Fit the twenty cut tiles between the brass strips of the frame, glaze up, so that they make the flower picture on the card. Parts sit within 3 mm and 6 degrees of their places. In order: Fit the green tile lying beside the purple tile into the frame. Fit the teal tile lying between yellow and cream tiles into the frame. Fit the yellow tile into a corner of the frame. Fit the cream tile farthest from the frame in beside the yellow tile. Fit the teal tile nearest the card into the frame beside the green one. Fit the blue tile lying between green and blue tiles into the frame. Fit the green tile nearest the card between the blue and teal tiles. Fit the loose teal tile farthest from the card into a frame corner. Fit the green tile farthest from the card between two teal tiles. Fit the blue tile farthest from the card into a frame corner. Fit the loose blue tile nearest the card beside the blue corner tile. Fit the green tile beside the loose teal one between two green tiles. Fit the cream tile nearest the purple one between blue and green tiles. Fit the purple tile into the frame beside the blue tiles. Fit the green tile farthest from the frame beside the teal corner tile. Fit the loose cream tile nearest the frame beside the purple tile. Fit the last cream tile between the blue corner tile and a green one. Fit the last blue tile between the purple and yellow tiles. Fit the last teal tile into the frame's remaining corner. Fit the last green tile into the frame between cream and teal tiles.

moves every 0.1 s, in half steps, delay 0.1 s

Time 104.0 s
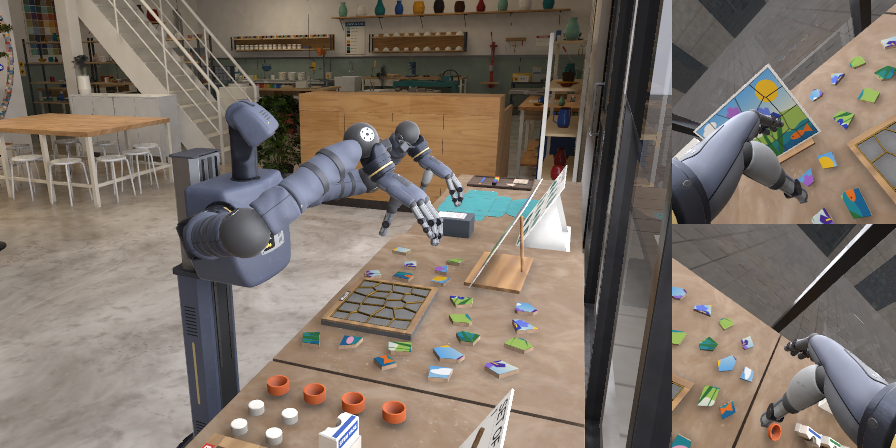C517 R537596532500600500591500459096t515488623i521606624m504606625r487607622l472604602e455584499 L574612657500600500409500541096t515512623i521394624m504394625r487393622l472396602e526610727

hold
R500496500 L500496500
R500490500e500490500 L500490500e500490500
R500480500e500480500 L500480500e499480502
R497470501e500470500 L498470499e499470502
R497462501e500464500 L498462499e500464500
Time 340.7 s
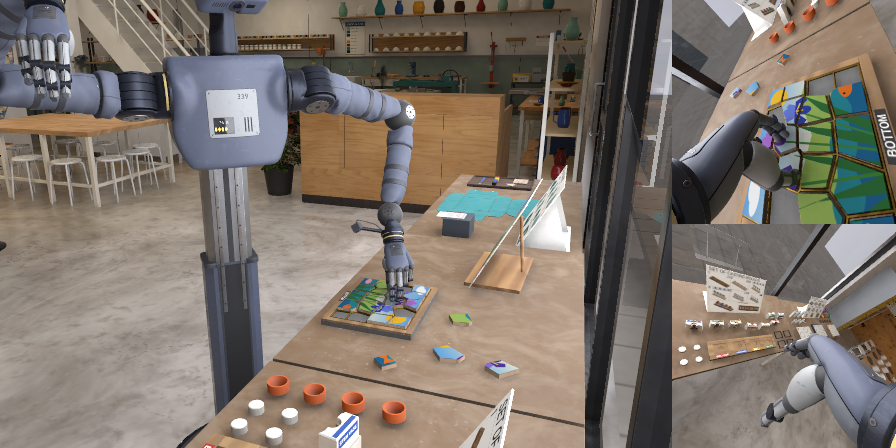C517 R388517486500600500535500406096t515488623i521606624m504606625r487607622l472604602e319515536 L536666615500600500486500599052t515487624i524421625m506420625r490460566l478461560e546551680

L504492499t500509500i500489500m499490501
L509474493500498500500i500486500m500488501
L519460471500496500500i500492500m500492500
L532456441502496501500t500502500i500499500m501499499
L545462416502494501500i500503500
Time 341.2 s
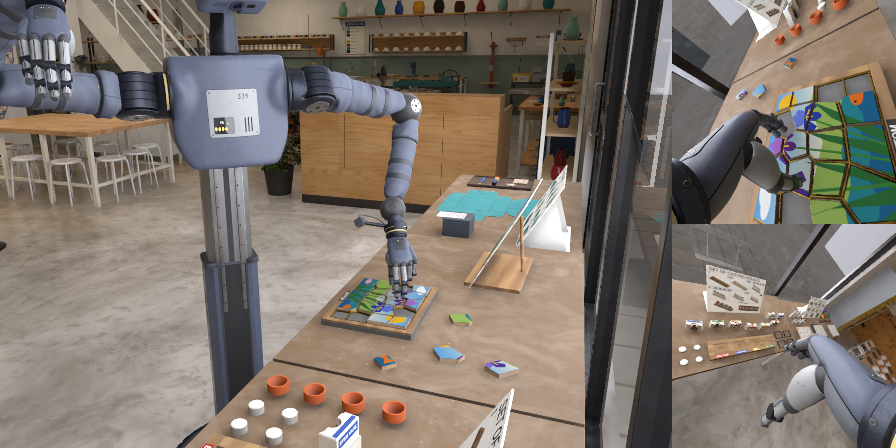C517 R388517486500600500535500406096t515488623i521606624m504606625r487607622l472604602e319515536 L540659609500600500484500599072t515496624i524409626m506409626r490460566l478461560e553544673

L556474403500492500500
L559484400500492500500e513520464
L556490403500494500500e506532470
L552492404498494499500e504542465
L556494397498492499500e502548460
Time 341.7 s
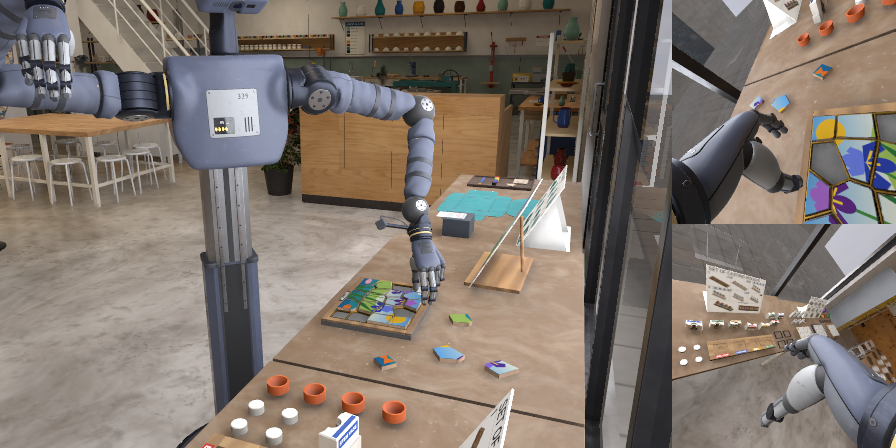C517 R388517486500600500535500406096t515488623i521606624m504606625r487607622l472604602e319515536 L556655583500600500478500597070t515496625i524411626m507410625r490460566l478461560e558549661

L560496392500492500500e499556451
L561502388500492500500e499558438
L561508388498492499500
L561512390498492499500
L562518393500492500500
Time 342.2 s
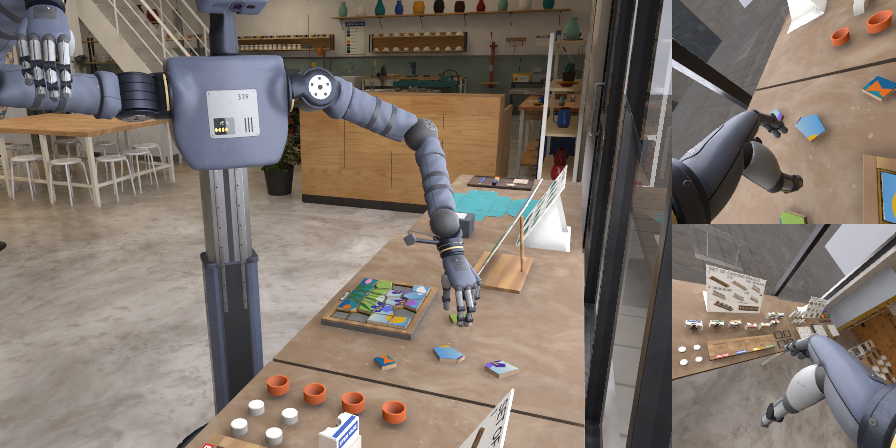C517 R388517486500600500535500406096t515488623i521606624m504606625r487607622l472604602e319515536 L571656557500600500471499596070t515496625i524411626m507410625r490460566l478461560e558561648

L559526396498492499500
L557532401499492497500
L549534418499494497500
L538532435499494497500
L526528458
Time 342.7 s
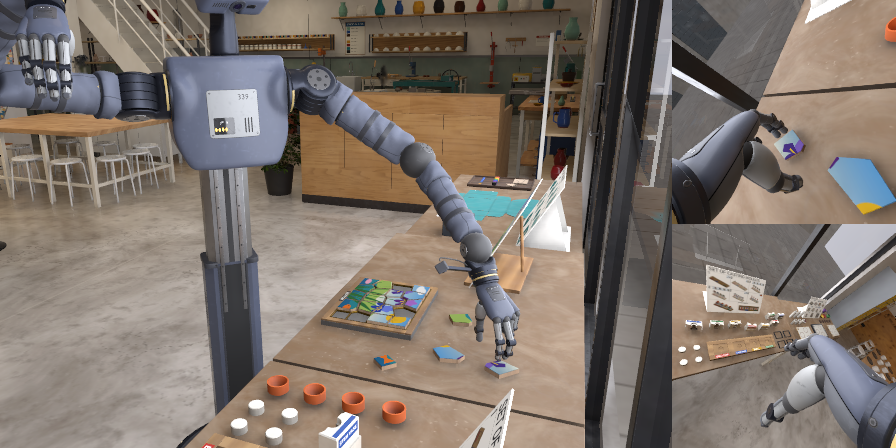C517 R388517486500600500535500406096t515488623i521606624m504606625r487607622l472604602e319515536 L586665530499600500465499593070t515496625i524411626m507410625r490460566l478461560e550575614

L514522479
L508514494
hold
hold
hold
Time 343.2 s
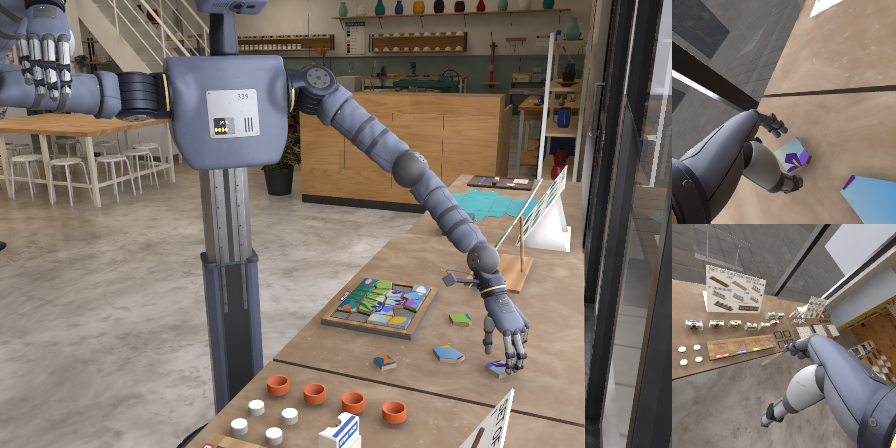C517 R388517486500600500535500406096t515488623i521606624m504606625r487607622l472604602e319515536 L588668527500600500464500593070t515496625i524411626m507410625r490460566l478461560e546578608

L504514499
L508526496500498500500
L503524497
L503514499
L502508501
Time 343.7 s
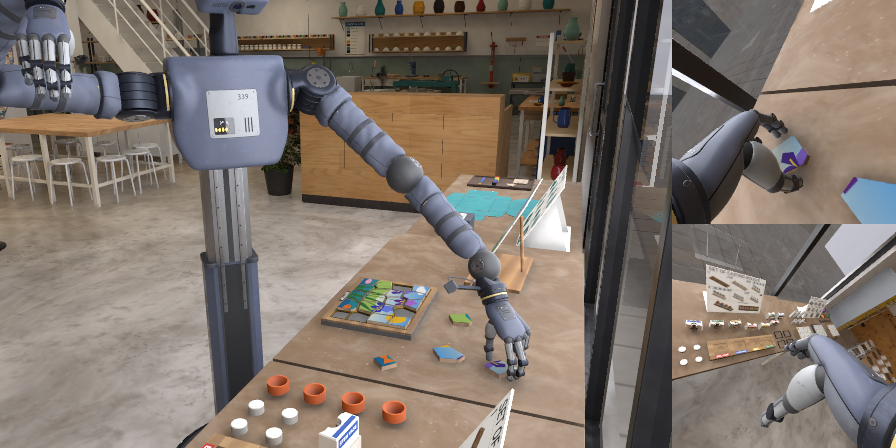C517 R388517486500600500535500406096t515488623i521606624m504606625r487607622l472604602e319515536 L589672526500600500463500593070t515496625i524411626m507410625r490460566l478461560e541580601

L499502502
hold
hold
Lt500497500i500504500m500504500
Lt500489500i500511500m500512500
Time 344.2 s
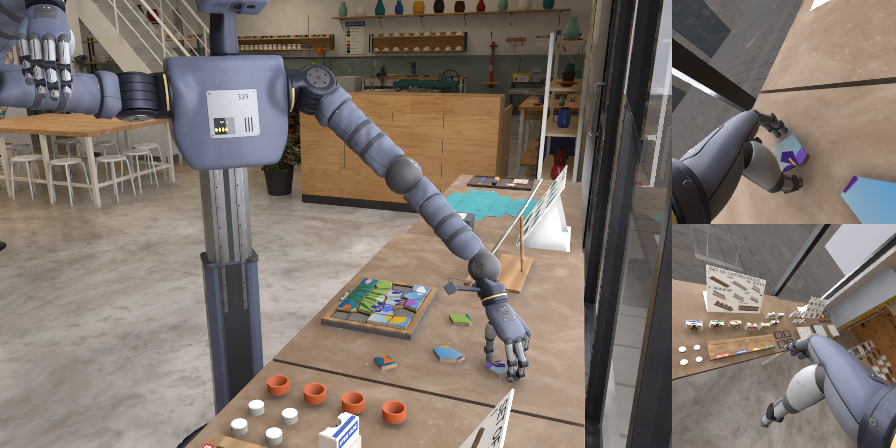C517 R388517486500600500535500406096t515488623i521606624m504606625r487607622l472604602e319515536 L589672527500600500463500593070t515496625i524411626m507411625r490460566l478461560e541580601

L500500500t500489500i500511500m500512500
Lt500490500i500511500m500512500
Lt500492500i500505500m500505500
Lt500501500i500501500m499500500
Lt500497499i500502499m500501499r500500499l501500499
Lt501494499i500503499m500502499r500500497l501500497
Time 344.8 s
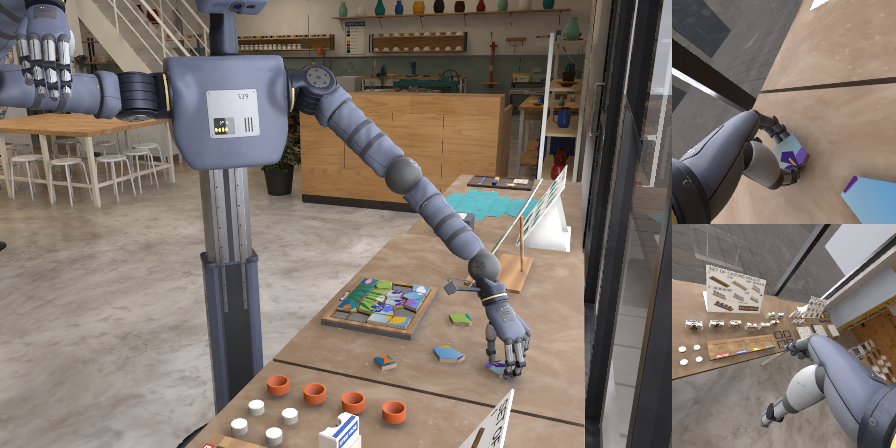C517 R388517486500600500535500406096t515488623i521606624m504606625r487607622l472604602e319515536 L589672527500600500463500593047t515486625i524423626m506424625r490460566l478461560e541580601

hold
Lt501493500i499504500m500504500r500500497l501500497
Li499505500r500500497
Lt500493499r500500497l500500498
Lr500500497l500500498
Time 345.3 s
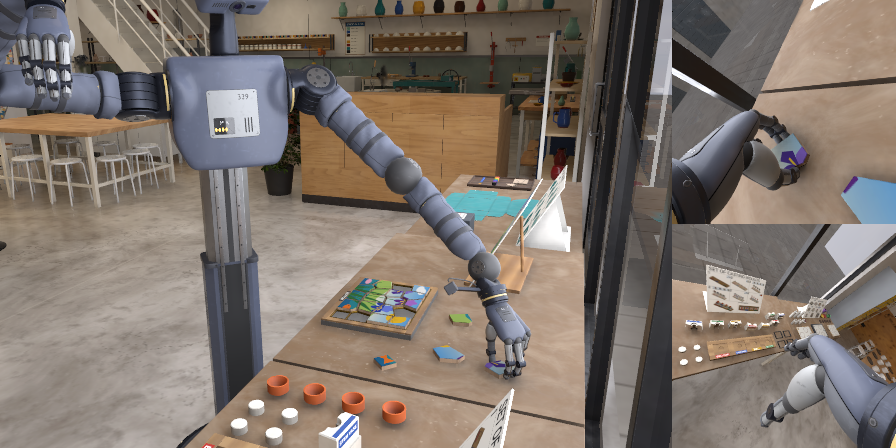C517 R388517486500600500535500406096t515488623i521606624m504606625r487607622l472604602e319515536 L589672526500600500463500593045t515485625i523424626m507425625r490460561l479461556e541580601

L502496501
L502480507r500499498l500499498
L499464521
L492462557
L487468589r499499499l500499499
